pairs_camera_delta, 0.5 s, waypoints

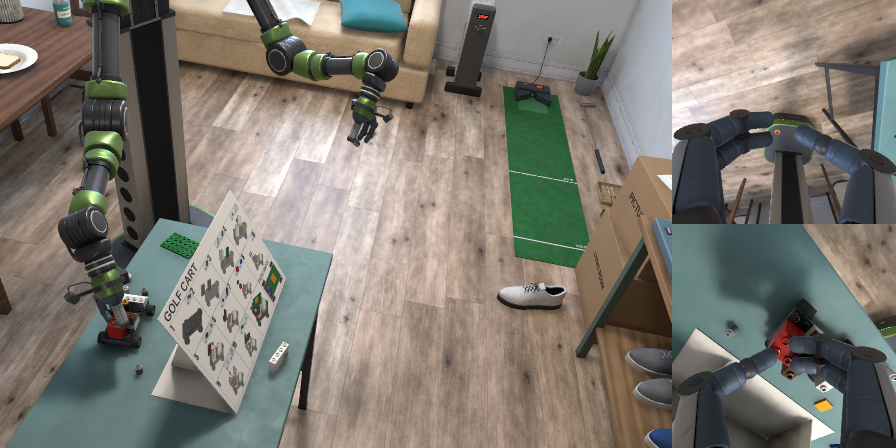R -491 220 1316, -5 80 60, -64 -49 59, 11, tips 0 -15 129, 12 13 130, -12 13 129. L 71 -238 1746, -10 76 64, -52 51 -68, 20, tips 0 19 129, 12 -18 131, -12 -18 131. Base. Camera 1142, 10 -76 -64

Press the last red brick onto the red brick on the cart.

R: position x=+2 y=-16 z=-13 rotation rx=-0.3 ry=+0.0 rz=-0.1 grip=+2 thumb thumb_x=+0 thumb_y=+0 thumb_z=+0 index index_x=+0 index_y=+2 index_z=+0 middle middle_x=+0 middle_y=+2 middle_z=+1 | L: position x=+0 y=+0 z=+0 rotation rx=-0.1 ry=+0.0 rz=+0.0 grip=+1 thumb thumb_x=+0 thumb_y=+0 thumb_z=+0 index index_x=+0 index_y=+0 index_z=+0 middle middle_x=+0 middle_y=+0 middle_z=+0 | base forward=+0 left=+0 turn_left=+0.0
